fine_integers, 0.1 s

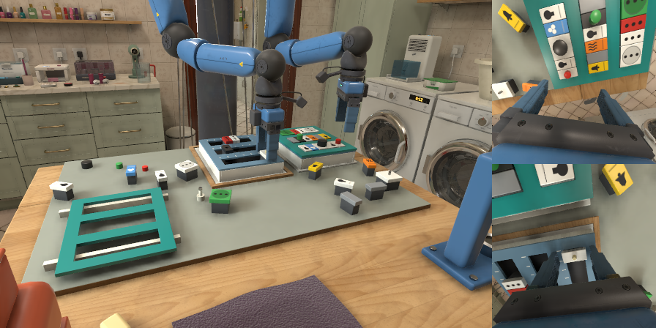R 396 104 70, 0 0 -100, 98 22 1, 58. L 330 350 124, 0 0 -100, -98 17 0, 94. Base. Camera 1164 -70 386, -90 14 -41, 14 99 2
39552,10353,6958,19638,24507,102,5771,32993,34993,12392,20193,-24057,-62,9400,0,0,0

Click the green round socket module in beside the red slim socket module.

39851,10221,8329,19638,24509,97,5771,33004,35002,12347,20189,-24052,-64,9400,19,3,0
